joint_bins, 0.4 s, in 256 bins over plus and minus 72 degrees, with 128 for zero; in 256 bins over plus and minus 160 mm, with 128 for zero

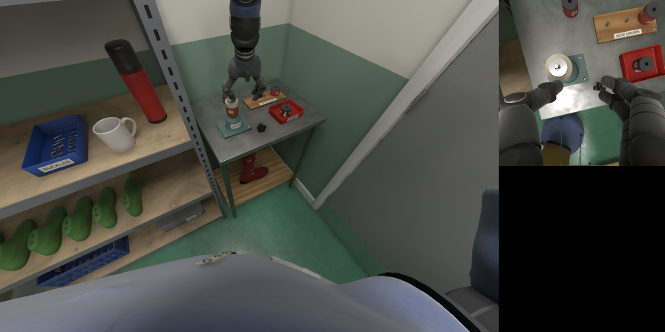R joints 124 12 -112 109 -63 8 -103, 737 109 1015, 31 8 -95, 35 -94 3, 65, tips 0 -45 176, 15 43 178, -15 43 178. Torso joints 591. Base. Camera 128 6 1396, 57 8 -82, 13 -99 0

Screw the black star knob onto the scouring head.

126 136 120 153 133 83 137 110 128 128 128 128 128 128 128 128 128 129 128 128 128
